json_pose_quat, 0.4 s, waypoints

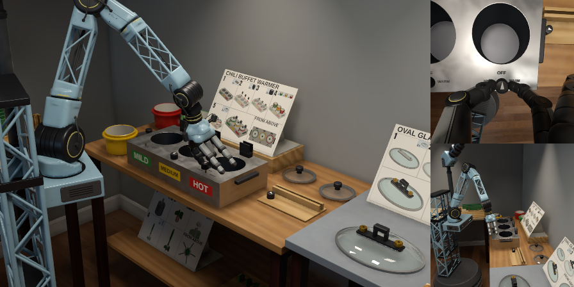R 560 -122 157, 24 1 -97, 27 -96 6, 21, tips 0 -23 175, 30 125 157, 0 21 177, -30 128 154. Base. Camera -287 -1910 1066, 41 82 -39, 90 -44 0
{"arm": {"position": [0.560, -0.122, 0.157], "rotation": [0.013, 0.983, 0.139, 0.118], "gripper": 0.021, "thumb": [0.000, -0.023, 0.175], "index": [0.030, 0.125, 0.157], "middle": [0.000, 0.021, 0.177], "ring": [-0.030, 0.128, 0.154]}, "base": [0.000, 0.000, 0.000]}

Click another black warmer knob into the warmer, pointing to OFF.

{"arm": {"position": [0.562, -0.122, 0.149], "rotation": [0.016, 0.983, 0.144, 0.116], "gripper": 0.006, "thumb": [0.000, 0.007, 0.160], "index": [0.030, 0.126, 0.156], "middle": [0.000, -0.024, 0.152], "ring": [-0.030, 0.130, 0.152]}}
